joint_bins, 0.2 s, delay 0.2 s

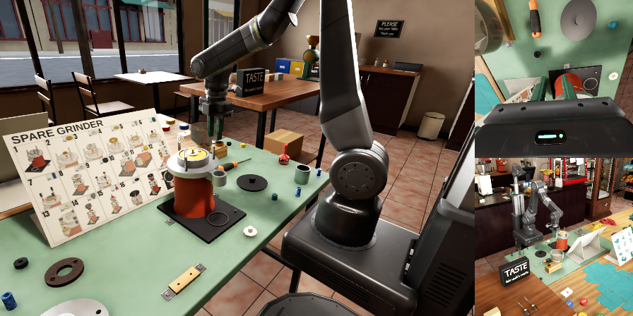R joints -10 28 91 0 59 101, 522 14 206, 2 1 -100, -100 3 -2, 30. Torso joints 407. Base. Camera -53 606 515, 56 -71 -43, -77 -64 5

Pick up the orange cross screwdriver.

144 143 124 129 113 115 69 128 128 128 128
